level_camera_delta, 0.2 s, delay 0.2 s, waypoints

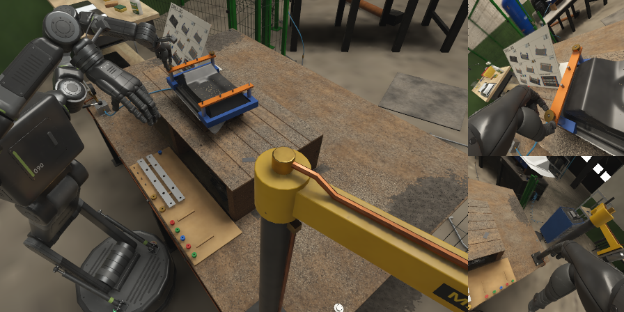R -273 451 595, 0 100 0, 94 0 -33, 96, tips 15 -12 123, 21 106 124, 4 106 125, -13 107 122, -28 104 102. L -338 692 1242, 1 100 1, -15 1 -99, 14, tips 17 -27 124, 15 -68 125, 7 -45 69, -10 -42 62, -22 -41 56. Base. Camera 1090, -4 73 69, 100 5 0

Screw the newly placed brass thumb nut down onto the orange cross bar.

R500500500500500500500 L500500500499500502486t497491498i502509499m500500499r500500499l501500499 B500500500
